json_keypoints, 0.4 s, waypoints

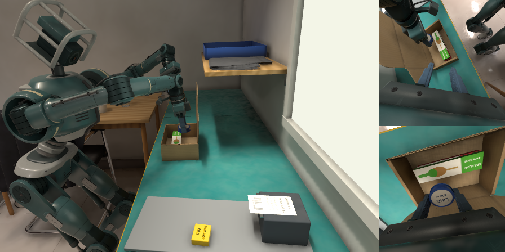R 496 112 111, 16 2 -99, -16 99 -1, 55. L 408 294 242, 18 -55 -82, -80 41 -44, 40. Base. Camera 707 -949 539, -16 92 -36, 99 16 -4
{"right": {"points": [476.7, 109.7, 229.9, 501.5, 74.8, 111.7, 489.7, 148.9, 111.2]}, "left": {"points": [386.3, 359.1, 340.7, 383.6, 306.0, 229.0, 431.6, 281.3, 255.9]}, "base": [0.0, 0.0, 0.000]}

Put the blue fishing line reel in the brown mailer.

{"right": {"points": [476.1, 150.1, 225.9, 501.2, 116.6, 107.7, 489.2, 188.0, 107.2]}, "left": {"points": [385.9, 358.4, 340.2, 383.1, 305.5, 228.4, 431.0, 280.7, 255.2]}, "base": [-0.4, -0.3, 0.000]}
